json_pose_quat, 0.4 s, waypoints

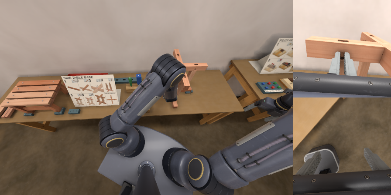R 483 -486 311, 0 0 -100, -21 -98 0, 98. L 595 108 321, 90 43 0, 43 -90 1, 9. Base. Camera 36 25 857, 47 20 -86, 40 -92 0
{"right": {"position": [0.483, -0.486, 0.311], "rotation": [0.002, -0.994, 0.108, -0.001], "gripper": 0.098}, "left": {"position": [0.595, 0.108, 0.321], "rotation": [0.155, -0.690, -0.159, -0.689], "gripper": 0.009}, "base": [0.000, 0.000, 0.000]}

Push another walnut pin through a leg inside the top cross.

{"left": {"position": [0.598, 0.110, 0.320], "gripper": 0.000}}
